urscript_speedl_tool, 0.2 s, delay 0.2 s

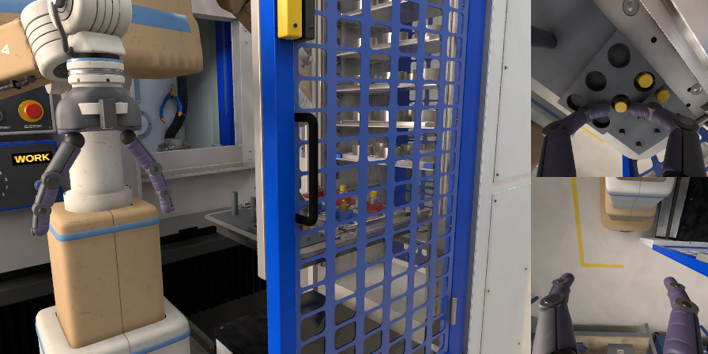R -192 121 471, 0 100 0, 81 0 59, 126, tips 0 -74 146, 0 74 147. L 35 289 938, 0 100 0, 99 0 -11, 25, tips 0 21 130, 0 -21 131. Base. Camera 304, 0 17 99, 100 2 0

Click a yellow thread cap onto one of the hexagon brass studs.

speedl(in_tool([0.000, 0.000, 0.000, 0.00, 0.00, 0.00]), a=5) # right
rq_move(0) # right
set_thumb([0.000, 0.000, 0.000]) # right
set_index([0.000, 0.000, 0.000]) # right
speedl(in_tool([0.000, 0.000, 0.000, 0.00, 0.00, 0.00]), a=5) # left
rq_move(233) # left
set_thumb([0.000, -0.005, 0.000]) # left
set_index([0.000, 0.012, 0.000]) # left
set_base([0.000, 0.000, 0.00])
